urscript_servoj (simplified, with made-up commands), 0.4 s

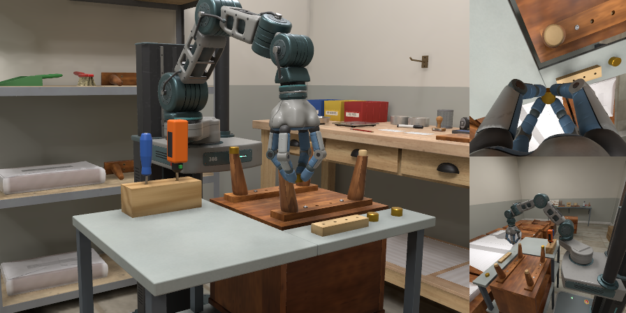R joints 45 -48 35 82 1 58 -22, 652 -95 127, 9 0 -100, 90 42 8, 19, tips 0 -17 156, 19 0 156, 0 21 156, -19 0 157. Torso joints 580. Base. Camera 1450 -780 321, -82 55 -15, 55 83 0
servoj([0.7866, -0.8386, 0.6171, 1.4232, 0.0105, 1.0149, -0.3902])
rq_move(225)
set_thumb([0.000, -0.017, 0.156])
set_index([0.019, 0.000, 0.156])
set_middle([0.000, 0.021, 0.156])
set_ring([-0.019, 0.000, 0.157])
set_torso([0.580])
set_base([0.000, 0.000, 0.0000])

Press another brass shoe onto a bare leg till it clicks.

servoj([0.8274, -0.9692, 0.3602, 1.6282, 0.0182, 1.0970, -0.3073])
rq_move(248)
set_thumb([0.000, 0.010, 0.137])
set_index([-0.023, 0.000, 0.123])
set_middle([0.000, -0.021, 0.125])
set_ring([0.023, 0.000, 0.123])
